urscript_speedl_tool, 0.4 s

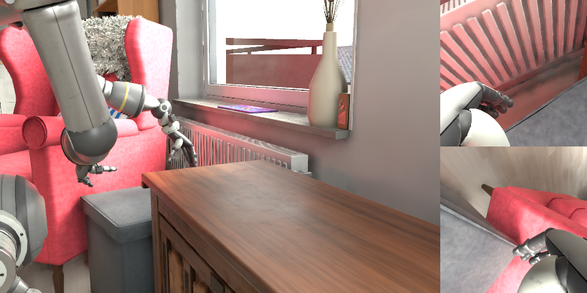R -364 318 1229, 43 45 79, -84 51 16, 81, tips 13 -11 103, 17 86 105, 3 89 106, -11 90 102, -24 88 86. L -135 321 1418, -9 92 -37, -81 -28 -51, 81, tips 13 11 103, 18 -89 104, 3 -90 105, -10 -90 102, -24 -88 86. Camera 792, 0 18 98, 100 1 0

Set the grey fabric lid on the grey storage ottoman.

halt
